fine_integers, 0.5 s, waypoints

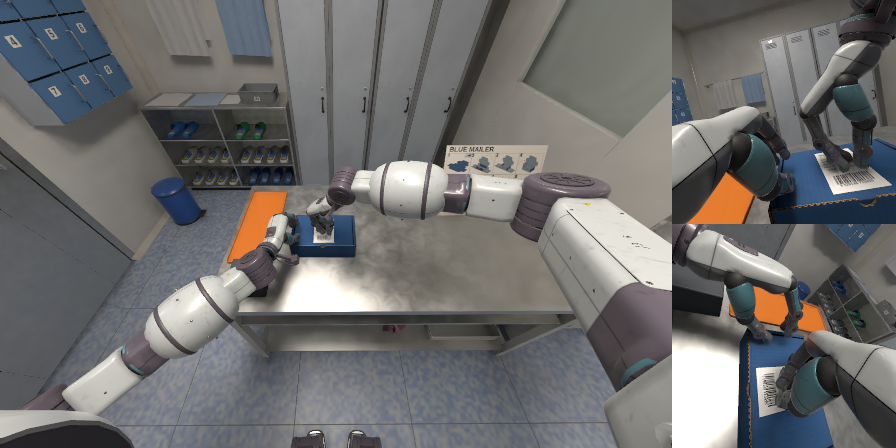R 668 37 901, -3 -19 -98, 57 80 -17, 4, tips 21 46 153, 30 70 155, 6 70 154. L 664 149 907, 58 -31 -76, -82 -21 -54, 23, tips 22 -37 153, 30 -81 155, 5 -80 154. Base. Head 0 48. Camera 125 0 1533, 67 0 -74, 0 -100 0
66796,3732,90096,9277,29545,-2919,389,2148,4600,15332,3015,7050,15515,560,7007,15412,66447,14901,90673,-20904,18629,-10094,2333,2159,-3668,15312,2953,-8068,15477,530,-8013,15401,0,0,0,-7,8347

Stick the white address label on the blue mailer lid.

64532,3712,89709,9228,29584,-3035,467,2139,4593,15323,3012,7337,15510,556,7019,15435,66392,14846,90193,-20947,18645,-10020,3698,1854,-2263,15516,2952,-8068,15475,531,-8013,15397,0,-4,1,8,8351
